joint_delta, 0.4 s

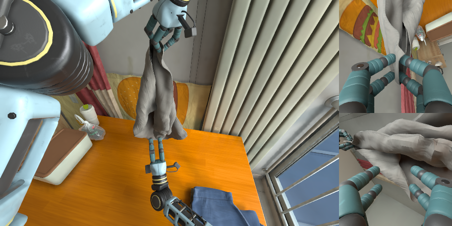R joints 12 -6 -61 66 45 61 133, 469 120 300, 78 25 57, 55 17 -82, 51, tips 19 -34 131, 19 33 131, -19 33 131, -19 -33 131. L joints 135 -6 -115 36 -79 106 167, 580 108 656, 40 43 -81, -74 67 0, 0, tips 18 10 129, 19 -6 128, -19 -8 129, -19 8 129. Torso joints 788. Base. Head 8 40. Camera 138 12 748, 76 11 -64, 14 -99 0

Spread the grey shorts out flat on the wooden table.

R552510446492573509486506t500497500i500504500m500504500r500496500 L501500500501500500501499t501482491i500524485m500526484r500472482 B500500500
